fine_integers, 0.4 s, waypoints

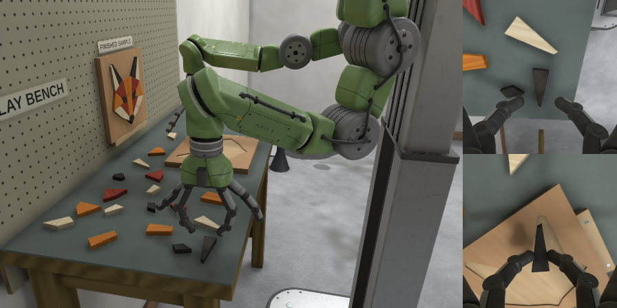R 498 -178 60, -1 0 -100, -51 -86 0, 126, tips 18 -104 127, 18 106 126, -18 15 148, -18 -15 148. L 312 338 54, 0 0 -100, -100 -5 0, 126, tips 18 98 131, 18 -104 128, -18 -28 147, -18 28 147. Base. Camera 142 895 449, 20 -90 -39, -98 -22 0
49820,-17806,6016,30286,-8312,-84,12610,1845,-10430,12740,1842,10582,12607,-1842,1526,14773,-1842,-1524,14772,31219,33759,5354,-22751,21608,6,12610,1842,9807,13098,1842,-10366,12820,-1842,-2788,14691,-1842,2789,14691,0,0,0

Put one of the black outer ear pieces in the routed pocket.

49940,-17916,6051,30318,-8184,55,12610,1845,-10405,12808,1842,10591,12566,-1842,796,14552,-1842,-792,14551,31172,33785,5352,-22755,21608,0,12610,1842,9816,13090,1842,-10515,12670,-1842,-2823,14712,-1842,2823,14712,-2,6,0
